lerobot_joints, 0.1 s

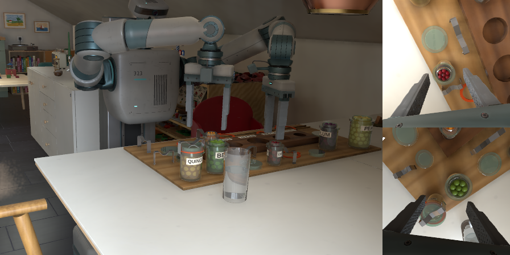R joints 111 18 -97 72 -71 96 -82, 690 -90 905, 0 -1 -100, 70 71 -1, 87. L joints 119 20 -121 73 122 -81 118, 707 148 860, -1 0 -100, -96 27 1, 71. Torso joints 462. Base. Camera 1633 -708 1171, -83 50 -24, 51 86 3
{"right_j1.pos": 111.0, "right_j2.pos": 17.7, "right_j3.pos": -97.1, "right_j4.pos": 71.7, "right_j5.pos": -71.3, "right_j6.pos": 95.9, "right_j7.pos": -82.0, "right_grip.pos": 68, "left_j1.pos": 118.6, "left_j2.pos": 19.8, "left_j3.pos": -120.5, "left_j4.pos": 73.1, "left_j5.pos": 122.0, "left_j6.pos": -80.7, "left_j7.pos": 117.5, "left_grip.pos": 55, "t1.pos": 461.7, "forward.pos": 0.0, "left.pos": 0.0, "turn_left.pos": 0.0}

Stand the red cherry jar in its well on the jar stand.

{"right_j1.pos": 110.9, "right_j2.pos": 17.4, "right_j3.pos": -97.1, "right_j4.pos": 71.6, "right_j5.pos": -71.3, "right_j6.pos": 95.8, "right_j7.pos": -81.8, "right_grip.pos": 68, "left_j1.pos": 118.3, "left_j2.pos": 19.7, "left_j3.pos": -120.8, "left_j4.pos": 71.7, "left_j5.pos": 121.7, "left_j6.pos": -80.8, "left_j7.pos": 117.9, "left_grip.pos": 55, "t1.pos": 461.8, "forward.pos": -0.2, "left.pos": 0.0, "turn_left.pos": 0.0}
